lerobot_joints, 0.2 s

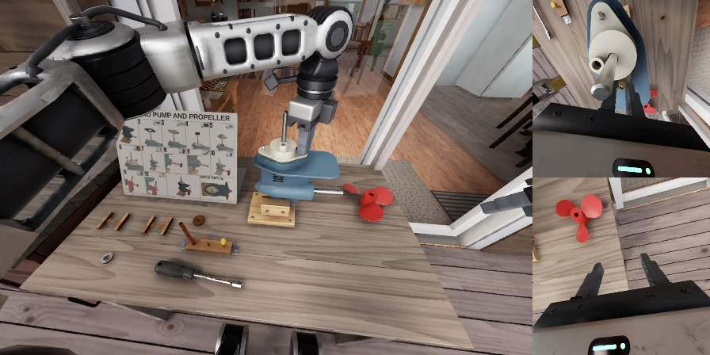R joints 135 103 -120 121 -98 88 19, 357 -439 232, 34 0 -94, 0 -100 0, 66. L joints 102 0 -91 67 101 -94 -52, 473 -51 267, 0 0 -100, 88 -48 0, 16. Torso joints 375. Base. Head 5 45. Camera 121 7 510, 71 6 -71, 9 -100 0
{"right_j1.pos": 134.7, "right_j2.pos": 103.1, "right_j3.pos": -119.9, "right_j4.pos": 121.0, "right_j5.pos": -97.6, "right_j6.pos": 88.0, "right_j7.pos": 19.4, "right_grip.pos": 60, "left_j1.pos": 101.9, "left_j2.pos": 0.5, "left_j3.pos": -90.5, "left_j4.pos": 66.8, "left_j5.pos": 101.2, "left_j6.pos": -94.2, "left_j7.pos": -52.2, "left_grip.pos": 15, "t1.pos": 374.7, "forward.pos": 0.0, "left.pos": 0.0, "turn_left.pos": 0.0, "pan.pos": 5.1, "tilt.pos": 44.9}

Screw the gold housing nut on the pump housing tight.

{"right_j1.pos": 134.7, "right_j2.pos": 103.2, "right_j3.pos": -120.0, "right_j4.pos": 121.0, "right_j5.pos": -97.6, "right_j6.pos": 87.9, "right_j7.pos": 19.4, "right_grip.pos": 60, "left_j1.pos": 102.7, "left_j2.pos": 0.1, "left_j3.pos": -91.9, "left_j4.pos": 66.1, "left_j5.pos": 102.4, "left_j6.pos": -93.4, "left_j7.pos": -25.8, "left_grip.pos": 22, "t1.pos": 375.4, "forward.pos": 0.0, "left.pos": 0.0, "turn_left.pos": 0.0, "pan.pos": 5.1, "tilt.pos": 44.8}
